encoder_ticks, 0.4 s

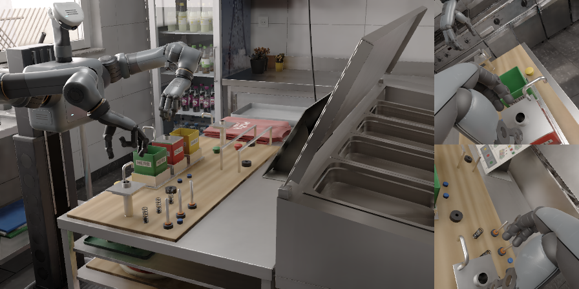R joints 61 96 -52 98 118 -61 -25, 585 -379 206, 0 1 -100, 75 66 1, 66, tips 17 7 124, 27 90 125, 6 91 125, -13 40 67. L joints 88 60 -66 106 122 -64 -22, 508 0 217, -12 -1 -99, -5 100 -1, 36, tips 17 -20 123, 26 -73 124, 6 -73 125, -13 -40 67. Torso joints 634. Base. Camera 1390 -1450 649, -41 86 -31, 90 43 -2
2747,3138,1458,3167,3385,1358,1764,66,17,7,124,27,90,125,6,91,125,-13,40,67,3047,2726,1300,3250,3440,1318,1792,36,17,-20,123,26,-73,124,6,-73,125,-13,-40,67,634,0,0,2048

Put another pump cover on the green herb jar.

2697,3168,1415,3237,3284,1481,1919,48,17,20,124,27,83,125,6,83,124,-13,40,66,3029,2892,1306,3295,3460,1315,1789,36,17,-20,123,26,-73,124,6,-73,125,-13,-40,67,631,0,0,2048
